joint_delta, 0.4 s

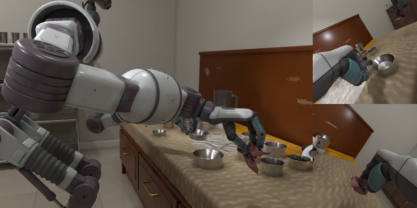R joints 40 78 -26 126 -3 -61 89, 689 -473 756, 47 -18 -86, 81 -31 51, 0, tips 19 39 152, 29 57 153, 6 58 153. L joints 41 24 -30 131 13 -62 14, 615 3 684, 33 -19 -92, -79 47 -38, 0, tips 22 -48 152, 28 -66 154, 6 -67 154. Torso joints 288. Base. Camera 278 -1213 1012, 14 98 -16, 99 -14 1

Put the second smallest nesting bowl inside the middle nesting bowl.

R499501500500499501502500t506525491i499485493m501493496 L581450434431549505454501t502476490i500515494m500509496 B500500500
